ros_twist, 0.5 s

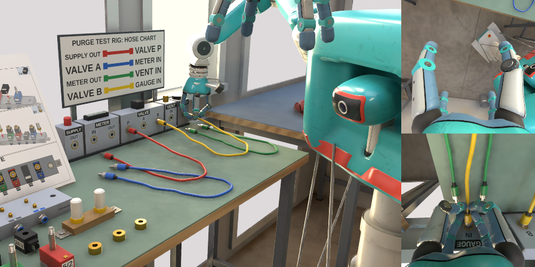R 242 -596 45, 2 -4 -100, 97 -24 3, 12, tips 0 -10 121, 9 0 121, 0 15 122, -16 0 123. L 391 149 357, 0 0 -100, 0 -100 0, 126, tips 0 73 123, 73 0 123, 0 -73 123, -73 0 123. Base. Camera 624 591 392, -31 -90 -31, -95 31 3

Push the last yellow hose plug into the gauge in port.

right_twist: {linear: {x: 0.014, y: -0.019, z: 0.003}, angular: {x: -0.10, y: -0.06, z: 0.00}}
right_gripper: {position: 0.000}
right_thumb: {thumb_x: 0.000, thumb_y: 0.000, thumb_z: 0.000}
right_index: {index_x: 0.000, index_y: 0.000, index_z: 0.000}
right_middle: {middle_x: 0.000, middle_y: 0.000, middle_z: 0.000}
right_ring: {ring_x: 0.000, ring_y: 0.000, ring_z: 0.000}
left_twist: {linear: {x: 0.000, y: 0.000, z: 0.000}, angular: {x: 0.00, y: 0.00, z: 0.00}}
left_gripper: {position: 0.126}
left_thumb: {thumb_x: 0.000, thumb_y: 0.000, thumb_z: 0.000}
left_index: {index_x: 0.000, index_y: 0.000, index_z: 0.000}
left_middle: {middle_x: 0.000, middle_y: 0.000, middle_z: 0.000}
left_ring: {ring_x: 0.000, ring_y: 0.000, ring_z: 0.000}
cmd_vel: {linear: {x: 0.000, y: 0.000}, angular: {z: 0.000}}
